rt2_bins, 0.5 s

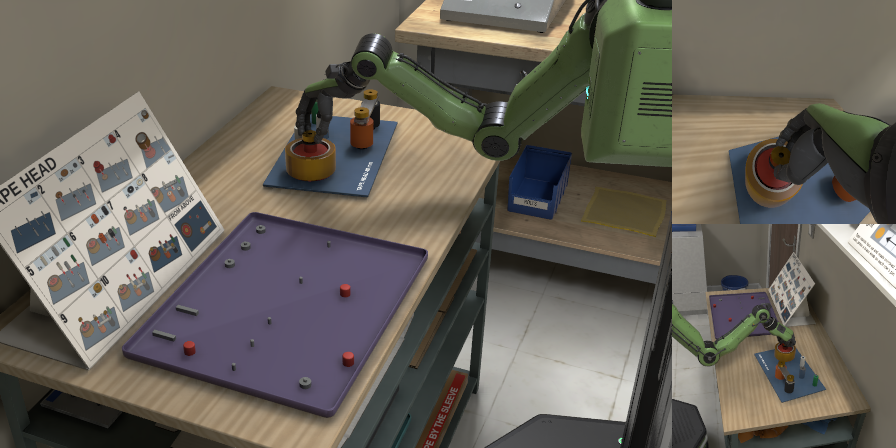R 627 -287 100, 23 22 -95, 68 -74 0, 25, tips 11 26 124, 24 66 126, 6 66 125, -10 43 56. Base. Camera 307 1314 918, 14 -83 -54, -99 -16 -2

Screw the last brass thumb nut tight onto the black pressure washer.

0 129 129 129 103 142 164 156 130 123 128 128 133 128 128 134 128 128 126 133 128 128 128
